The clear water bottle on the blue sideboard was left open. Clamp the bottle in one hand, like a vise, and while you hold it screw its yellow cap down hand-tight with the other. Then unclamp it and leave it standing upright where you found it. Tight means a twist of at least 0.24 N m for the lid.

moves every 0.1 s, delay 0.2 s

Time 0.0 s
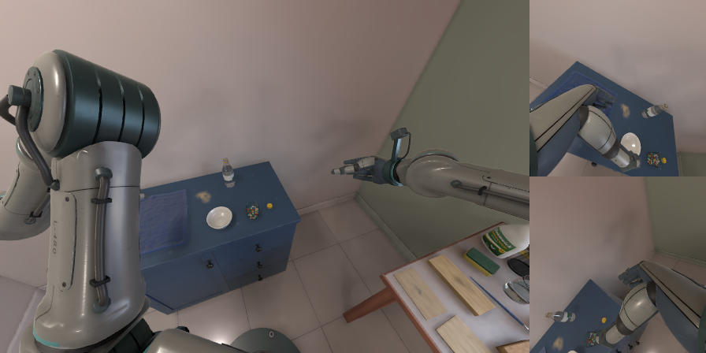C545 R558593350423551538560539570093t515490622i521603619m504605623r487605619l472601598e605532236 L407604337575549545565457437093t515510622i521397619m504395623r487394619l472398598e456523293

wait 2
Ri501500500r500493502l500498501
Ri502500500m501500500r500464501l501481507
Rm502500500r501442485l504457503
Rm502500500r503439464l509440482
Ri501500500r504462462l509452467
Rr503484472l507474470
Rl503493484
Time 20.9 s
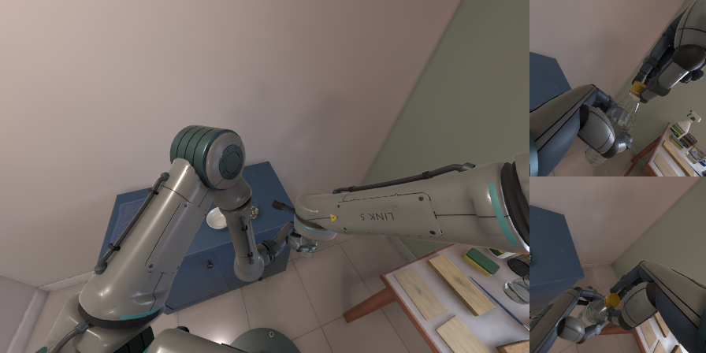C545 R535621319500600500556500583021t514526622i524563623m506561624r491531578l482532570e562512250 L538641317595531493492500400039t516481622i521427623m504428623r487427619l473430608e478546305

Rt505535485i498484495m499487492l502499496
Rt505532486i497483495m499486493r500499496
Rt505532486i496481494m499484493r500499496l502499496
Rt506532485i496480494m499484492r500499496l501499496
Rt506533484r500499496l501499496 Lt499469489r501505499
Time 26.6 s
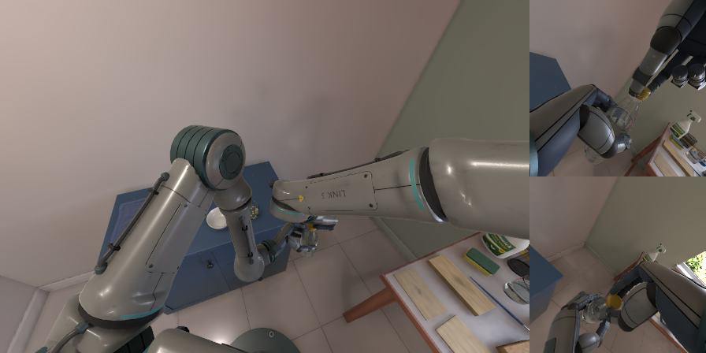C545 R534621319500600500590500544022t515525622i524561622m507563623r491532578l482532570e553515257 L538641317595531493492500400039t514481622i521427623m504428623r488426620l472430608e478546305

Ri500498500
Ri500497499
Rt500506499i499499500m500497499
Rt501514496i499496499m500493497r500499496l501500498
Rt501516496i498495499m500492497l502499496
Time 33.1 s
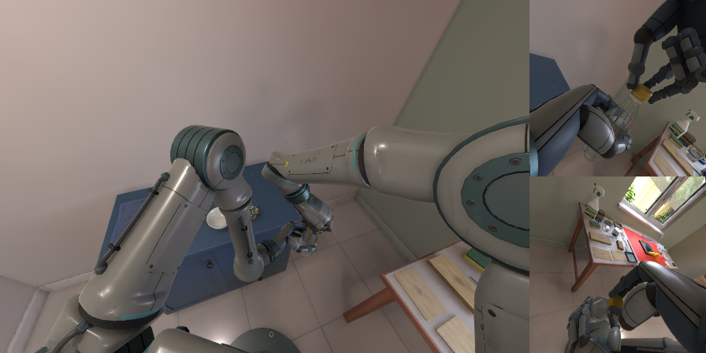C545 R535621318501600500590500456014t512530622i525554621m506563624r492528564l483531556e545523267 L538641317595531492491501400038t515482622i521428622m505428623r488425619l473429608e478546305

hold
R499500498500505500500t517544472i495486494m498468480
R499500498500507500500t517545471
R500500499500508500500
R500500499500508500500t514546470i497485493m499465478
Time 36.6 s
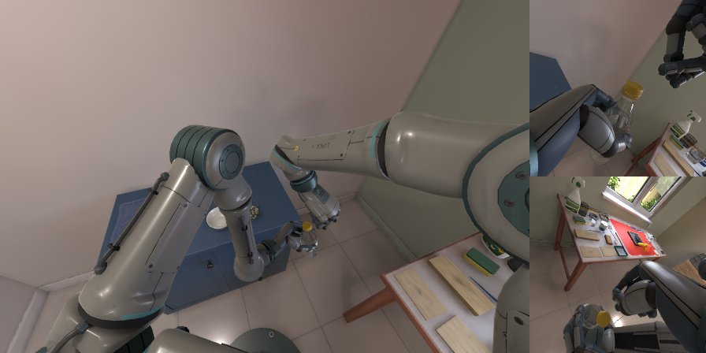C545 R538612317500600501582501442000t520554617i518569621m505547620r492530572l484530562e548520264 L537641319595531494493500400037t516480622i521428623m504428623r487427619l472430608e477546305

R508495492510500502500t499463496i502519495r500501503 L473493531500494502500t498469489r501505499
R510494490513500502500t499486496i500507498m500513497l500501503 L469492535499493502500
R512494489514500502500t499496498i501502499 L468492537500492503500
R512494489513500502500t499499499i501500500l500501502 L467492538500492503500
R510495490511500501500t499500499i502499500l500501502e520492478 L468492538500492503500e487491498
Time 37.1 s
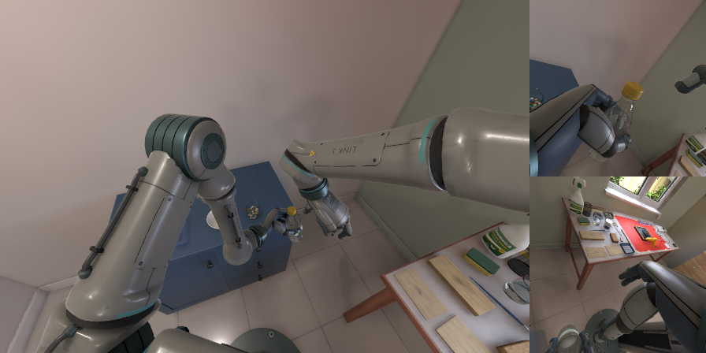C545 R541610314497599517582512443093t517489623i521606618m506600624r492532577l483531568e555515256 L526638332594534502502499400037t515480622i521428623m504428623r487426619l472430608e470541305

R507496493509500501500t499500500e519496484 L468492538500492503500e489492497
R505497495507500501500i501499501e516499490 L468493538499492503500e488493498
R503498497504500500500t499501500e512500495 L468492538499492502500e487495499
Rl500500501 L467492538500492503500
R500500500500500500500 L467493538500492503500
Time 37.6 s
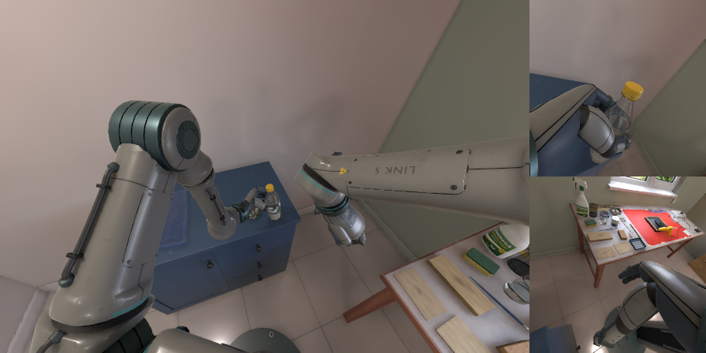C545 R546608310494593536581525447093t516489622i523605618m506605623r492532578l482532570e565511246 L508634354591539515517499401037t514480622i521428623m504428623r487426619l472430608e461536304

R500500500i501499501 L468496538500492503500
L468501537500493503500
L469507536500493503500
L469512536500492503500
L470515536500492503500
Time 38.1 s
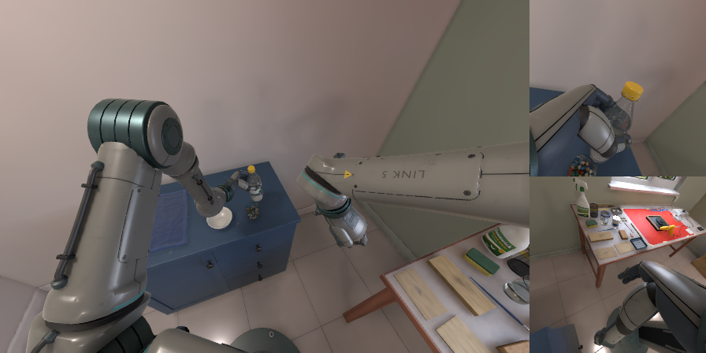C545 R546608310494593537581526448093t515490622i524604619m506605623r492532578l482532570e567511245 L491632375586543527530500405037t514480622i521428623m504428623r487426619l472430608e455537305

L470517535500492503500
L469518535500492502500e496526512
L469519535500493502500
L471518535500493503500
L470518535500492503500
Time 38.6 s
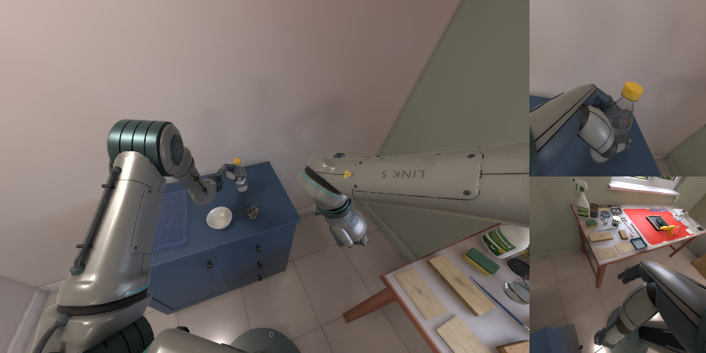C545 R546607310494593537581526448093t515490622i524604619m506605623r492532578l482532570e567511245 L474641396580546539543501410037t514480622i521428623m504428623r487426619l472430608e451549312

L474518531500493503500
L478518526500494502500
L485517519500495502500
L491516511
L497512505
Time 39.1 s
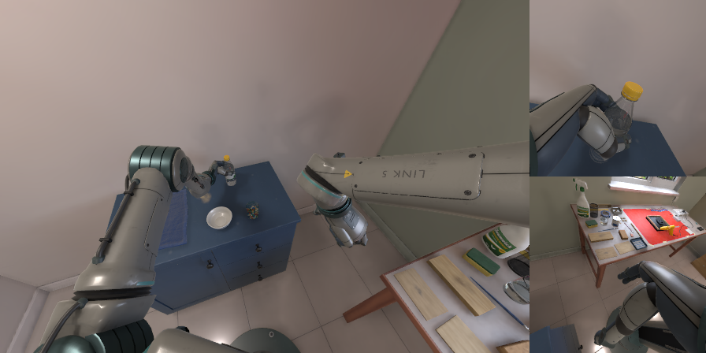C545 R546607310494593537581526448093t515490622i524604619m506605623r492532578l482532570e567511245 L459651414573550547553503415037t514480622i521428623m504428623r487426619l472430608e446565316

L500508501500499500500
L501505499
L501503499
hold
hold
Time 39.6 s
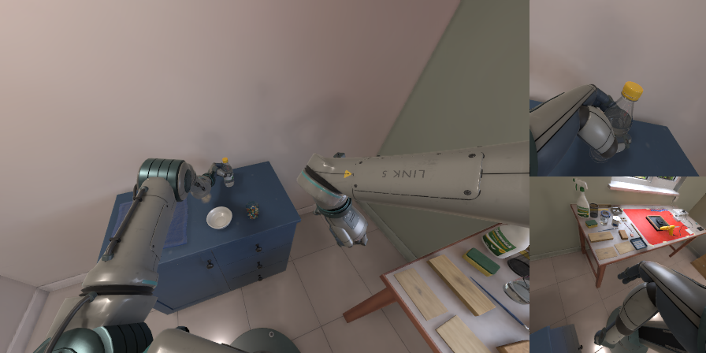C545 R546607310494593537581526448093t515490622i524604619m506605623r492532578l482532570e567511245 L456658417571550550556503417037t514480622i521428623m504428623r487426619l472430608e446573317

Lt501469489i499505499
hold
Lt500475492i499504499m501515495r501504500
Lt499491498i500502500m501506498r500502500
Lt499501500i501499500m500499500r500499500l500499500
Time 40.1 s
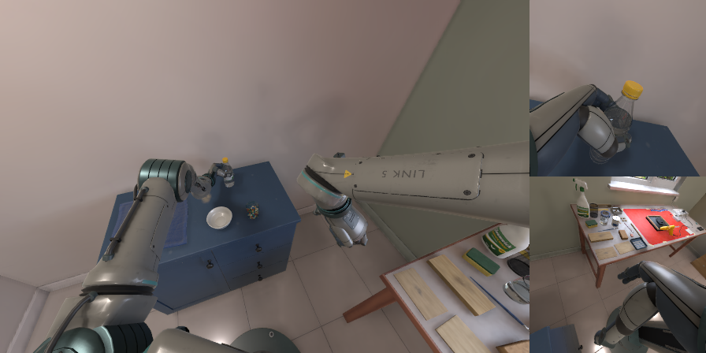C545 R546607310494593537581526448093t515490622i524603619m506605623r492532578l482532570e567511245 L456658417571550550556504417037t516480622i521427623m504428623r487426619l472430608e446573317

R500500500 Lt498503500i501497500m500497500r500497500l500497500
Lt498504500i500496500m500495500r500495500l500496500
Lt498513499i500485500m500485499r500484500l500484497
Lt498520498i499478498m500481499r500481500l500484497
Lt500513499i500486499m500486500r500487500l501487497
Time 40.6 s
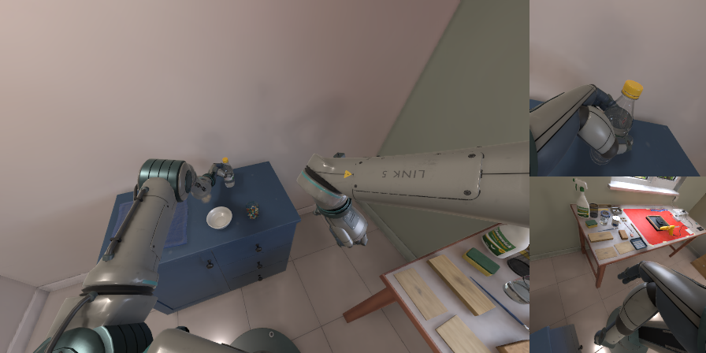C545 R546607310494593537581526448093t515490622i524604619m506605623r492532578l482532570e567511245 L456658417571551549556503417045t516484622i522424623m504424623r487423620l472427608e446573317

Lt500504500i500495499m500494500l500491497
Li500501500
hold
Lt500499500
hold
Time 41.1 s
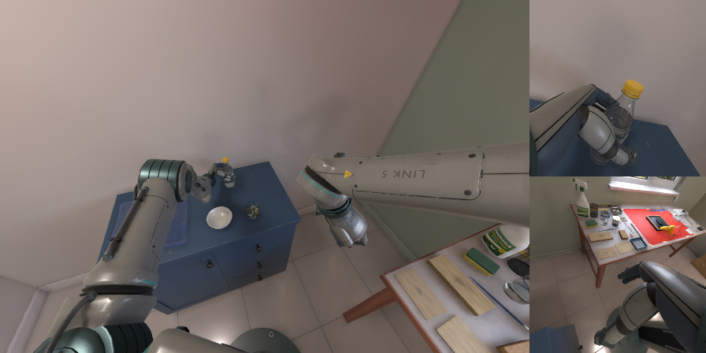C545 R546607310494593537581526448093t515490622i524603619m506605623r492532578l482532570e567511245 L456658417571551549556503417077t514499622i521407622m504407623r487406620l473407603e446573317

L498499499
L495498497
L491497494
L487495491
L482492487
L478490484
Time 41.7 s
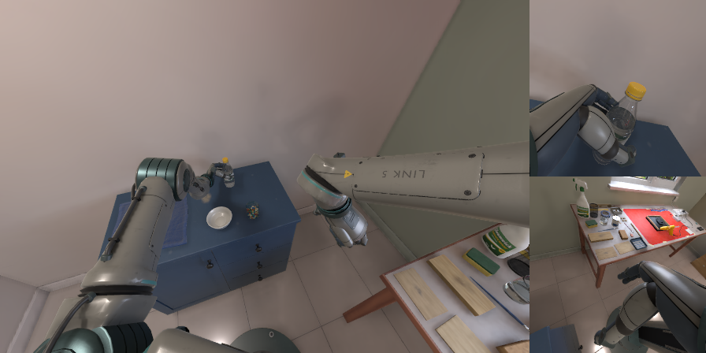C545 R546607310494593537581526448093t515490622i524603619m506605623r492532578l482532570e567511245 L453657415571551550556504417076t514498622i521407622m504407623r487406620l472407603e444570317

L474487482
L471485480
L472485481e488481494
L475487483e490484494
L482491487
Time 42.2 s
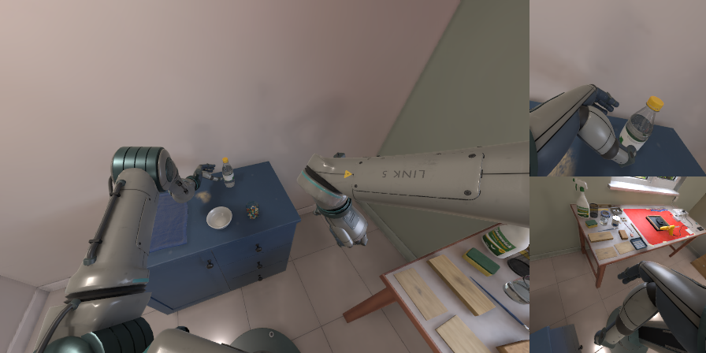C545 R546607310494593537581526448093t515490622i524603619m506605623r492532578l482532570e567511245 L440650406570551550556504417076t514498622i521407622m504407623r487406620l472407603e437560315

L489494492
L495497497
hold
L500500500
hold
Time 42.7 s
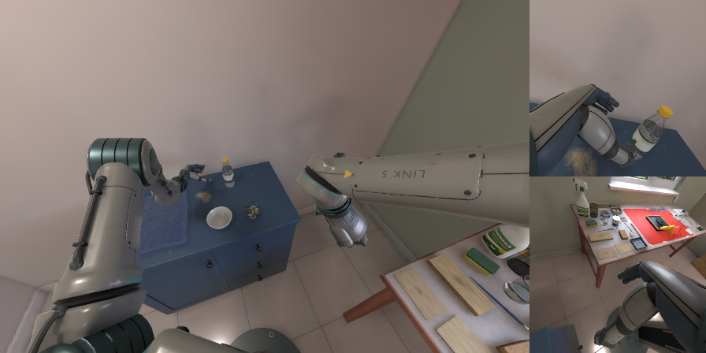C545 R546607310494593537581526448093t515490622i524603619m506605623r492532578l482532570e567511245 L433646401570551550556504417076t514498622i521407622m504407623r487406620l472407603e435557313

hold
hold
hold
hold
hold
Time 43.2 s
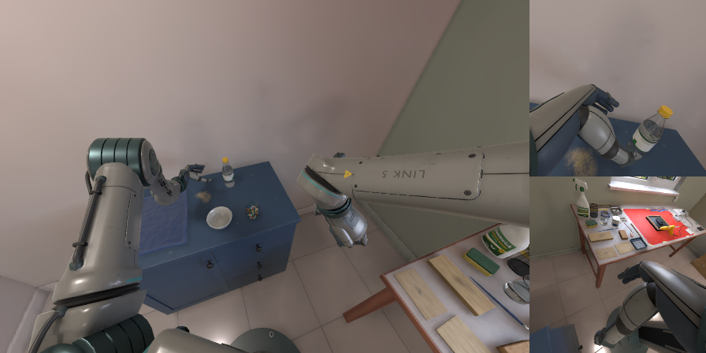C545 R546607310494593537581526448093t515490622i524604619m506605623r492532578l482532570e567511245 L432646401571551550556504417076t514498622i521407622m504407623r487406620l472407603e435557313

hold
hold
hold
hold
hold
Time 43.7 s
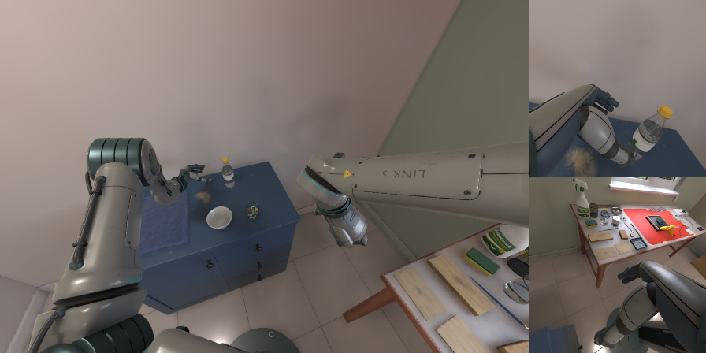C545 R546607310494593537581526448093t515490622i524604619m506605623r492532578l482532570e567511245 L432646401571551550556504417076t514498622i521407622m504407623r487406620l472407603e434557313

done
